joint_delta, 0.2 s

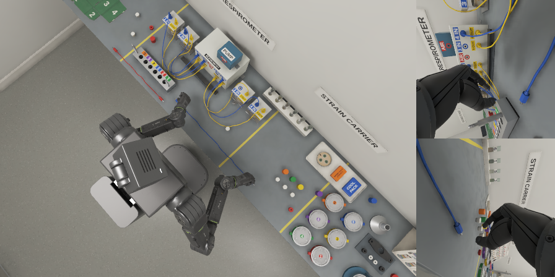R joints -27 34 -17 117 -43 -64 36, 349 -360 76, 13 -69 -71, 99 2 15, 13, tips 13 22 104, 13 57 106, 5 37 62, -9 34 55, -18 33 50. L joints -16 11 -19 113 -49 -68 8, 397 264 89, 9 75 -66, -99 10 -2, 12, tips 12 -22 104, 13 -57 105, 5 -36 62, -8 -34 56, -18 -32 50. Torso joints 859. Base. Camera 217 -156 1428, 9 10 -99, 73 -69 0

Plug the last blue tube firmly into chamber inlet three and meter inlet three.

R574469472419537458422500t500500500i500500500m500500499r500500500l501500500 L481488515438469522574499t500501500i500500500m500500500r500500499l500500500 B500500500
